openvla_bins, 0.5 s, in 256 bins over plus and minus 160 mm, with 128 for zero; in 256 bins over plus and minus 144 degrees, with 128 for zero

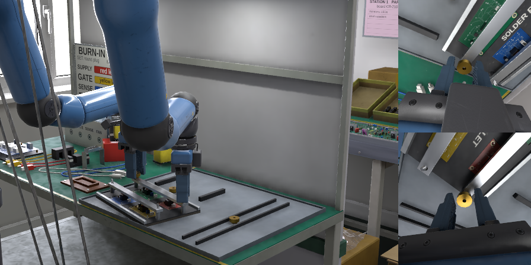R -40 156 1507, 0 97 24, 6 -24 97, 34. L -177 111 1691, 0 97 24, -50 21 -84, 34. Base. Camera 572, 0 -97 -24

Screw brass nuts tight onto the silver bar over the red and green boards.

128 128 128 128 73 115 92 128 128 128 128 73 114 92 128 128 128
